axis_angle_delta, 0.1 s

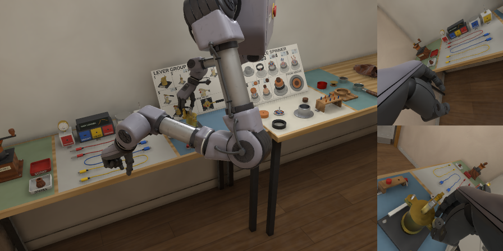R 348 -385 887, 0 -1 -100, 57 82 -1, 23, tips 15 27 124, 22 65 125, 5 64 125, -11 40 66, -27 37 59. L 330 300 1030, 0 0 -100, -94 34 0, 14, tips 15 -26 124, 22 -66 126, 5 -44 74, -11 -40 66, -27 -38 59. Base. Camera -176 995 1669, 31 -80 -51, -95 -31 -8

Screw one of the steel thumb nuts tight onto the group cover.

right position: -0.1 0.0 0.1; rotation: 0.03 0.02 1.00 19.5; gripper: 1.6; thumb: 0.0 1.0 -0.2; index: 0.0 -0.4 -0.1; middle: 0.0 -0.3 -0.1; ring: 0.0 0.0 0.0; little: 0.0 0.0 0.0
left position: 0.0 0.0 0.0; gripper: 1.4; thumb: 0.0 0.0 0.0; index: 0.0 0.0 0.0; middle: 0.0 0.0 -0.1; ring: 0.0 0.0 -0.1; little: 0.0 0.1 0.0
base: 0.0 0.0 0.0
